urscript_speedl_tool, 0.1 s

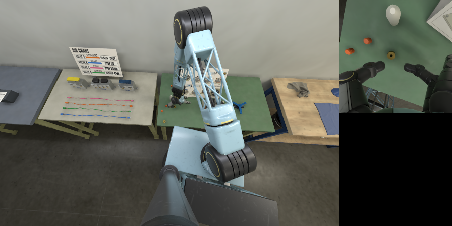R 66 1019 499, -1 100 1, 92 0 40, 45, tips 0 -38 162, 30 125 157, 0 31 160, -30 125 157. Camera 1072, 0 92 38, 100 0 0

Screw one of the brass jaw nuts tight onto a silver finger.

speedl(in_tool([0.015, -0.033, 0.065, 0.01, -0.01, 0.16]), a=5)
rq_move(191)
set_thumb([0.000, -0.041, 0.034])
set_index([0.000, -0.011, 0.004])
set_middle([0.000, 0.000, 0.000])
set_ring([0.000, 0.000, 0.000])
